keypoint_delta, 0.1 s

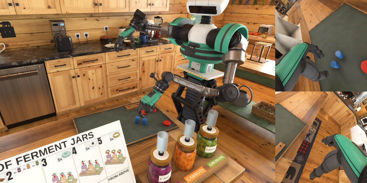R -70 276 1127, 0 100 1, -89 0 -46, 96, tips 15 -12 123, 21 106 124, 4 106 125, -13 107 122, -28 104 102. L 55 531 785, 0 100 1, 86 -1 51, 43, tips 15 -18 124, 24 -75 125, 7 -76 125, -10 -40 66, -21 -39 59. Base. Camera 1547, 0 46 89, 100 -1 0

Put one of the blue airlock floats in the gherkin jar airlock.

R500500500500500500500500500t500500500 L493523516503500501495500497t500500500i500500500m500500500l501500499 B500500500
